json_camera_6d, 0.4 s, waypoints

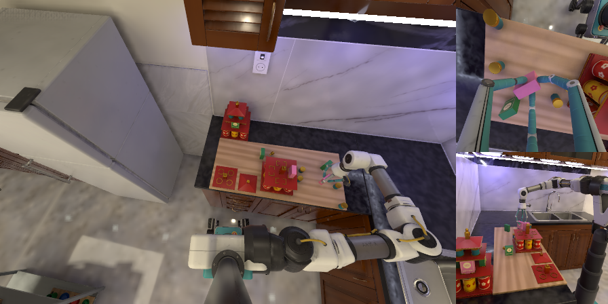R 598 169 1057, 1 46 89, -89 -39 22, 26, tips 0 -19 199, 16 9 199, -17 11 199. Base. Camera 1137, -1 -46 -89
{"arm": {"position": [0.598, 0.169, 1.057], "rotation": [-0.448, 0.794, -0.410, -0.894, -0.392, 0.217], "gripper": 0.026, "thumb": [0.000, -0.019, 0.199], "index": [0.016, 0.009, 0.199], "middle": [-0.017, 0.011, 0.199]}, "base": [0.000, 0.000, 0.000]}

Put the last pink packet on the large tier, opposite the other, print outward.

{"arm": {"position": [0.523, 0.116, 0.978], "rotation": [-0.208, 0.856, -0.474, -0.977, -0.155, 0.149], "gripper": 0.010, "thumb": [0.000, -0.006, 0.195], "index": [-0.001, -0.001, 0.193], "middle": [-0.001, 0.000, 0.192]}, "base": [0.000, 0.000, 0.000]}
